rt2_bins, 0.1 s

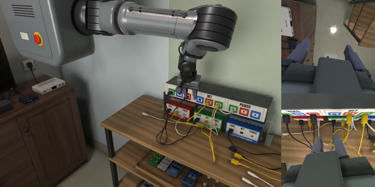R 384 -397 209, 40 7 -91, 18 -98 0, 32. L 360 370 359, 0 0 -100, 0 -100 0, 94. Base. Camera -471 -782 704, 69 55 -46, 60 -80 -5

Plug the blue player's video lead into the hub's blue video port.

0 124 111 128 128 128 143 169 128 128 128 128 128 128 0 128 128 128
